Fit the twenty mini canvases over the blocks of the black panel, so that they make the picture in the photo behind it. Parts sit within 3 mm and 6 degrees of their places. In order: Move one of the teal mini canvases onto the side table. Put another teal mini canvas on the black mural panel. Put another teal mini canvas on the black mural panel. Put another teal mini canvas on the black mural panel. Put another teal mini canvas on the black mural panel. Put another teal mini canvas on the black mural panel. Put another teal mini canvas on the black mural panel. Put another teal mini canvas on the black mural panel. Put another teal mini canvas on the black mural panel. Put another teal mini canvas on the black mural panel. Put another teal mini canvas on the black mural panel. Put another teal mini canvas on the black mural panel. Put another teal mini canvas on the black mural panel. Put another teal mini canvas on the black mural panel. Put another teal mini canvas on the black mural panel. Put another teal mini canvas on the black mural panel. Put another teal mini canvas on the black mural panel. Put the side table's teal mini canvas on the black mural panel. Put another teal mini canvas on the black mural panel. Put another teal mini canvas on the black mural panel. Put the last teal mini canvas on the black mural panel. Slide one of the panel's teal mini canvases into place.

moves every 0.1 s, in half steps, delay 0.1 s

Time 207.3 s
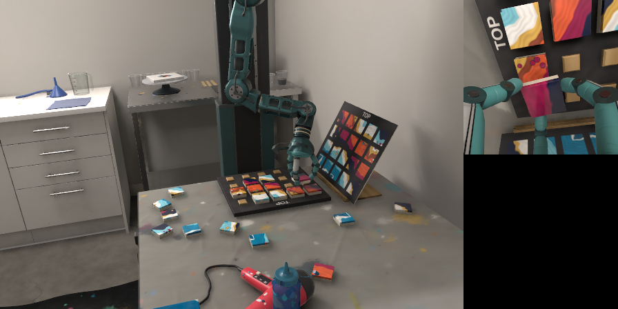C521 R556653580501600499546500589058t500463652i533519652m468519652e502574607

R469502533
R489502514
R497502506502502502500
hold
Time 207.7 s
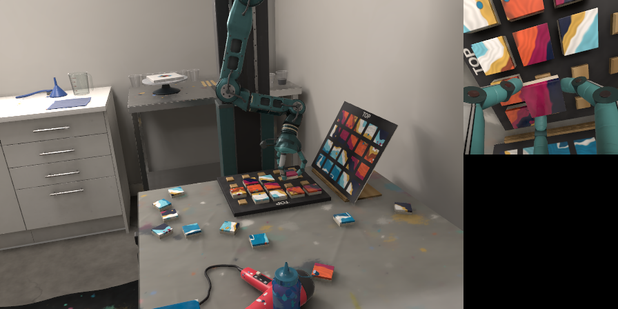C521 R548653589501600500551500586058t500463652i533519652m468519652e495572603

hold
R500516500
R500530500500502500500
R500538500
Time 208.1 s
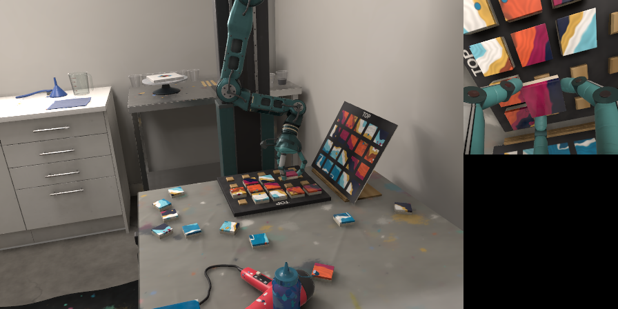C521 R548654589500600500552500585058t500463652i533519652m468519652e496572604

R500538500
R500532500
R500526500
R500518500
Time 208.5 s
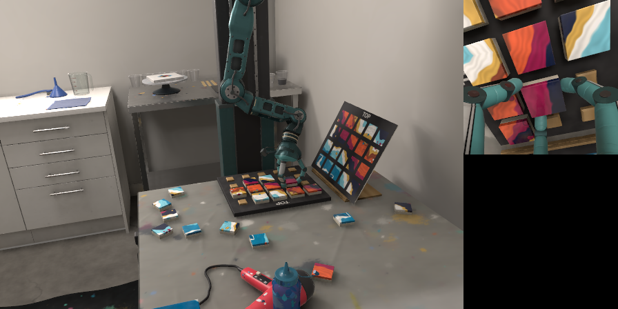C521 R548662589500600500553500585058t500463652i533519652m468519652e499573604

R500512500
R500506500
Ri492494498
Ri492494498
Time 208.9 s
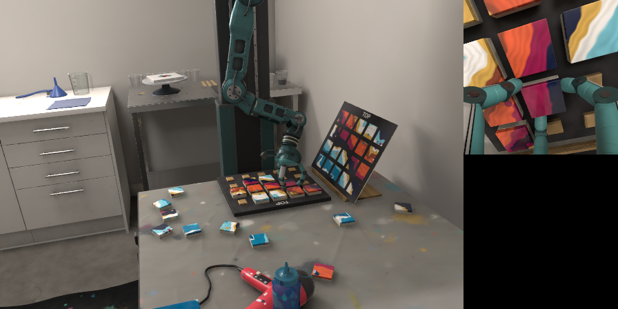C521 R548665589500600500553500585058t500463652i533519652m468519652e500574604

Ri492494498m507495498
Rt500505499i494495499m506496499
R500500500t500502500i498498500m502499500
Rt500499500i501500500m499500500
R500500500t500499500m499501500
Rt500498500i502501500m498501500
R500498500t500498500i502501500m498501500
R500496500t500495500i504502500m496502500
R498488500t500496500m496502500
R498480500
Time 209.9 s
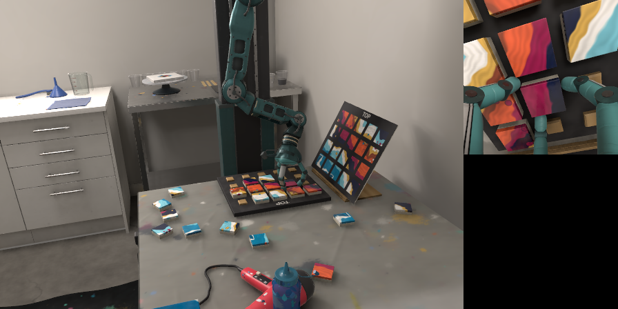C521 R548664589500600500553500585066t500459653i536521653m465520653e500574604

R500466498
R497456495500504500500
R483460481500518500500
R469470461500534500500
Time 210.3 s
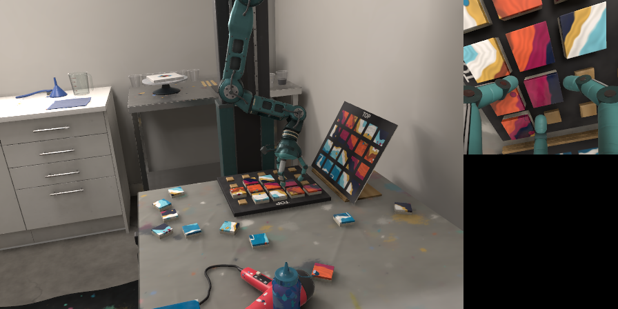C521 R548658588500600500554500584071t500456653i538522652m462522653e497573604

R452486442500550500500
R442496430498558500500
R437502423498562500500
R436504421500560502500
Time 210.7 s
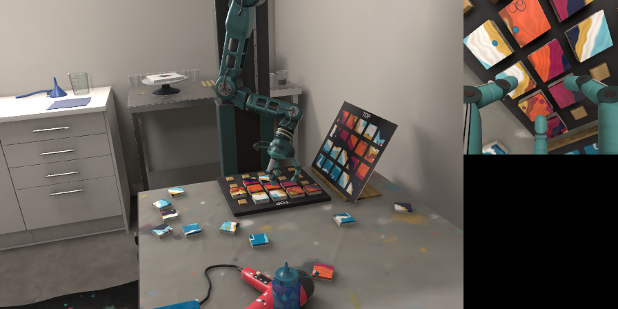C521 R539654578500600500577499563071t500456653i538522652m462522653e496572614

R432504416500558502500
R428504409498554502500
R423504404498550502500
R417506399500544502500
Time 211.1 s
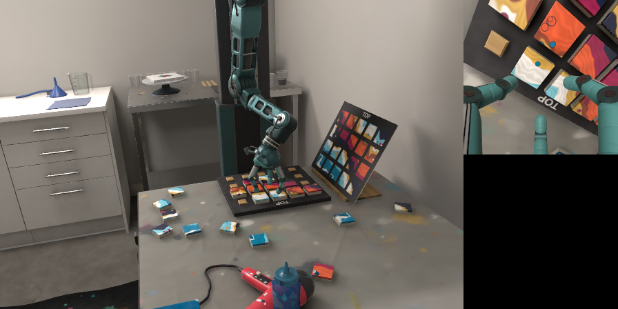C521 R525655561501600501596499527071t500456653i538522652m462522653e510574619

R414504394500538502500
R413504392498528502500
R414504394498520502500
R421504402500512502500
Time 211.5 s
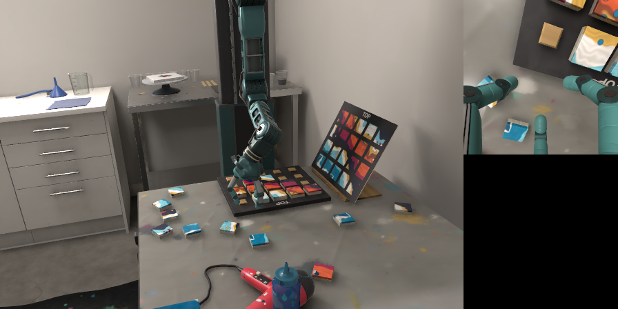C521 R507656540501600500600499500071t500456653i538522652m462522653e519576602

R436502419500506502500
R459500447500502502500
R479500472
hold
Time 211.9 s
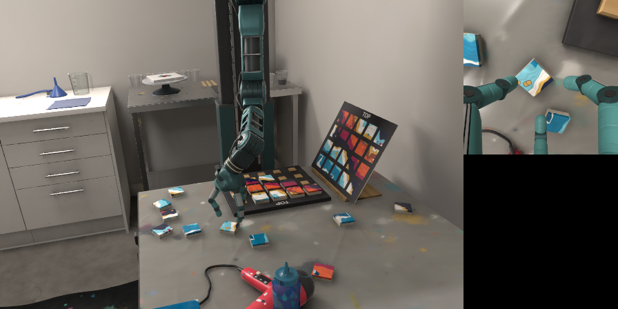C521 R494656524501600500600499493071t500456653i538522652m462522653e517573583

hold
hold
hold
R496522501500502500500
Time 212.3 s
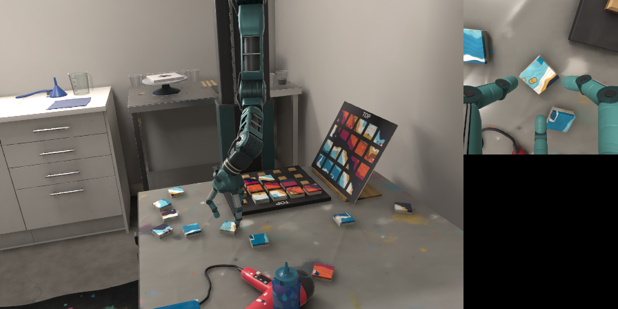C521 R493656523500600500600500494071t500456653i538522652m462522653e517573582

R493544503500504500500
R495554503
R498548500
R500536500
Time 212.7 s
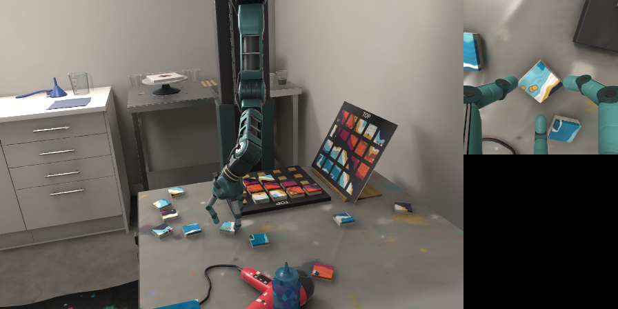C521 R492664523501600500600500492071t500456653i538522652m462522653e516571577

R500524500
hold
R500504500
hold
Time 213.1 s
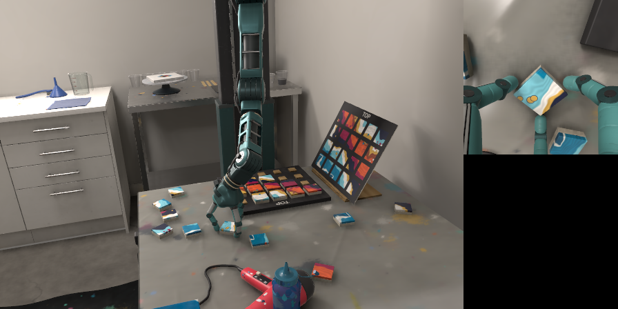C521 R492669523500600500600500492071t500456653i538522652m462522653e515570572

hold
R500498500t500503500i498499500m503499500
R500496500t500505500i496497500m504497500
Rt500505500
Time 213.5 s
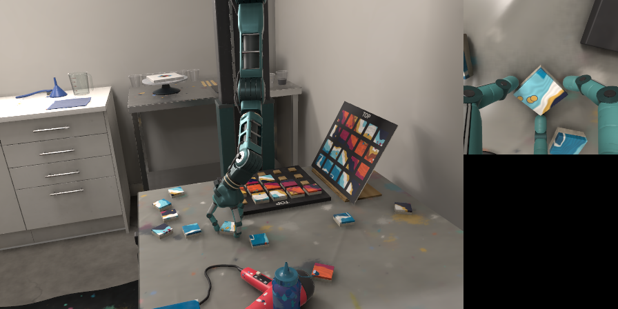C521 R492669523500600500600500492068t500458653i537521653m463521653e515570572

Rt500505500i496497500m505497500
Rt500501500i498499500m502499500
R500498500t500504499i494497499m506497499
R500486500t500507498i491495497m509495497
R500472500
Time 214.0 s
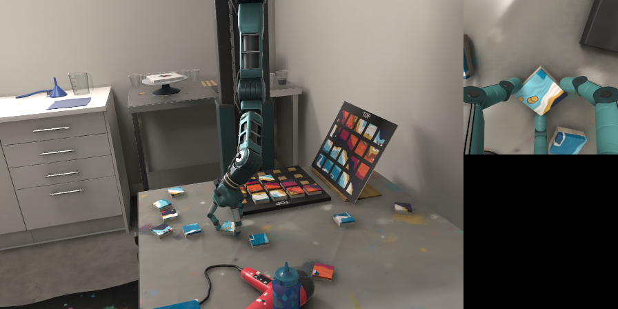C521 R492669523500600500600500492060t500462653i533519653m467519653e515570573

R502452500
R508440501500502500500
R528444503500508500500
R553458508500514500500
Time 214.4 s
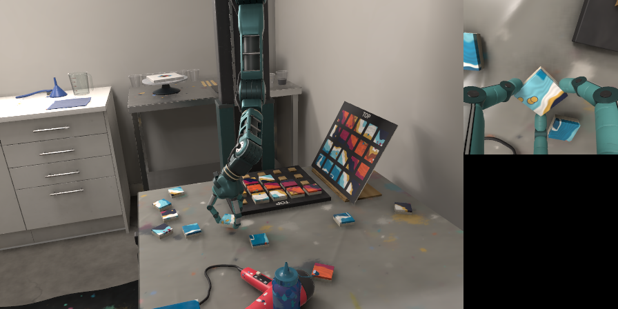C521 R493660523500600500600500491058t500463652i532519652m467519652e516572580

R585476522500522500500
R605490536500528500500
R614498552500530500500
R612500564500530498500
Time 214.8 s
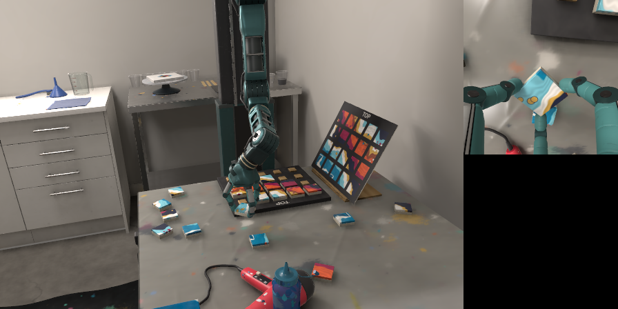C521 R508654527500600499597500477058t500463652i532519652m467519652e520574585

R604500575499530496500
R596498583493528493500
R588494596487526485500
R578490604482524478500
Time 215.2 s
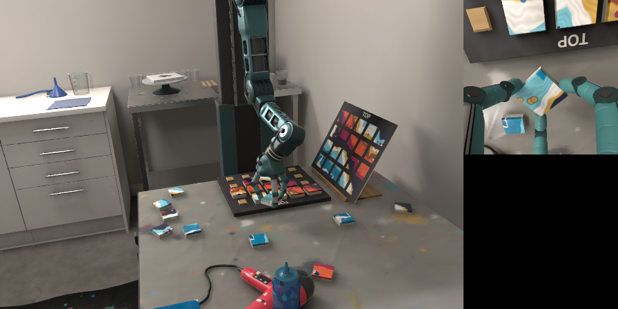C521 R530653542501600497591498458058t500463652i532519652m467519652e523575595

R566490614483528472500
R555492618487532471500
R542494622496538477500
R531498624507542483500
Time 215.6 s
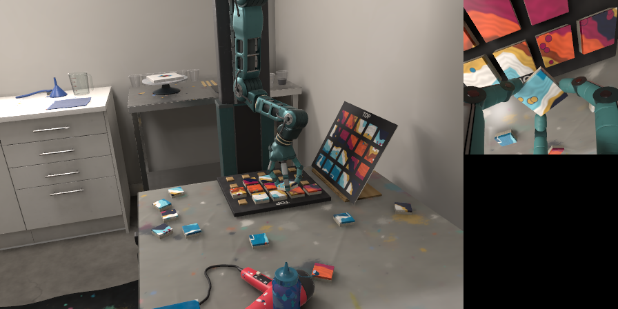C521 R545651564514598483579478442058t500463652i532519652m467519652e511575614

R517504625518542493500
R505508625526540505500
R488510616529532518500
R479512600528524526500
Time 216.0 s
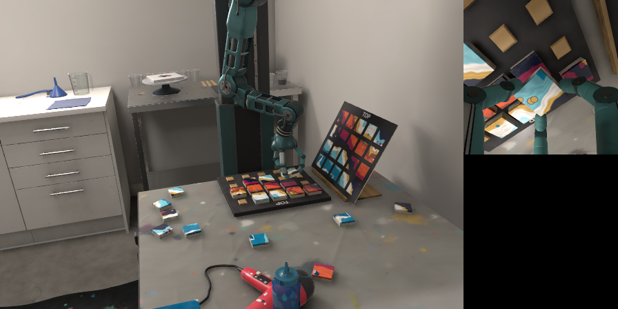C521 R548651589514598487558482421058t500463652i532519652m467519652e498572617

R479510567519516518500
R485506536509510508500
R491502515
R497500506502502500500
